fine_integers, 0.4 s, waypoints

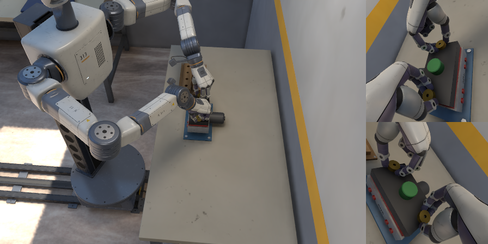R 544 93 104, -1 0 -100, 63 78 0, 17, tips 12 31 123, 23 64 125, 6 62 124, -10 40 60, -21 39 54. L 493 215 104, -1 1 -100, -87 49 1, 17, tips 20 -31 124, 23 -62 125, 6 -63 124, -10 -41 57, -22 -41 52. Base. Camera 877 -721 1144, -28 57 -77, 89 45 0
54439,9266,10400,-10411,-29598,60,1705,1197,3080,12349,2325,6370,12463,567,6200,12394,-959,3983,5963,-2110,3949,5417,49334,21526,10394,15851,-27112,-156,1663,1954,-3078,12371,2347,-6193,12455,586,-6290,12440,-959,-4138,5725,-2166,-4113,5187,0,0,0

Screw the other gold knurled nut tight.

54495,9640,10441,-19045,-24953,-70,205,1838,4152,12179,2295,5874,12397,601,5869,12339,-959,4083,5763,-2110,4049,5217,49537,21782,10297,6697,-30707,-34,302,1570,-4489,11867,2291,-5518,12258,626,-5764,12160,-1061,-4224,5557,-2154,-4175,5039,2,-3,2
